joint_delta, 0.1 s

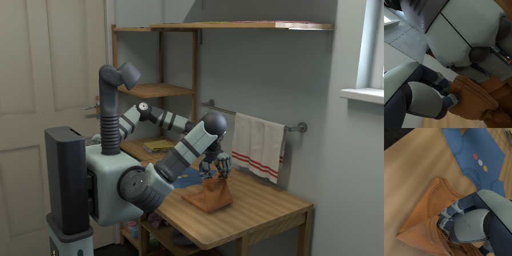R joints 137 17 55 100 39 -38 -75, 450 -41 134, -6 -30 -95, 19 93 -31, 0, tips 16 44 101, 20 50 107, 4 42 104, -10 39 102. L joints 123 17 43 82 -10 -37 -69, 538 -43 138, 2 -28 -96, -8 96 -28, 0, tips 14 -38 101, 18 -49 106, 6 -48 105, -11 -42 103. Torso joints 566. Base. Camera -437 -1176 726, 56 79 -25, 82 -58 1

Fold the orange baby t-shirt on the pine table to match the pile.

R495462508481505498517500t503526481i497473486m500491495r500500500 L496533497519493499480500t504471481i498524487m498512494r500500500 T499 B500500500
